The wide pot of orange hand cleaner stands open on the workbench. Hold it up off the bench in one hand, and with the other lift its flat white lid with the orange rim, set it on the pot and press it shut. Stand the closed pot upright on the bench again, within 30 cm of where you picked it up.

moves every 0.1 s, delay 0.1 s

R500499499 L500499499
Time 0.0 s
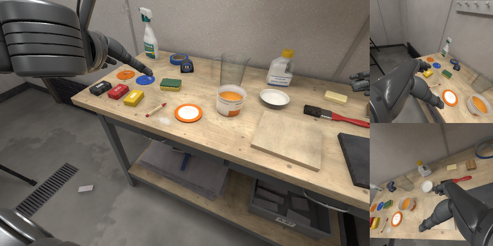C543 R599556344426552542562529572096t515488623i521606624m504606625r487607622l472604602e622574244 L469544351548566557570510429096t515512623i521394624m504394625r487393622l472396602e386519295

hold
L499499501
L497500503501501501500
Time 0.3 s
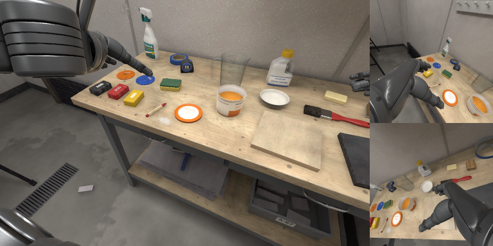C543 R599556344426552542562530572096t515488623i521606624m504606625r487607622l472604602e622574244 L469544351548566557570510429096t515512623i521394624m504394625r487393622l472396602e386519295

L494501506502501502500e495507497
L492502508502502503500e493508495
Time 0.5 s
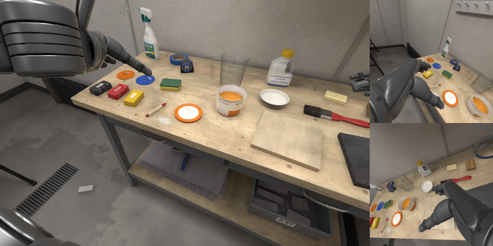C543 R599556344426552542562530572096t515488623i521606624m504606625r487607622l472604602e622574244 L468544352548566557569511429096t515512623i521394624m504394625r487393622l472396602e386520295

L491501511503503503500e492512495
L490503512504503504500e491517497
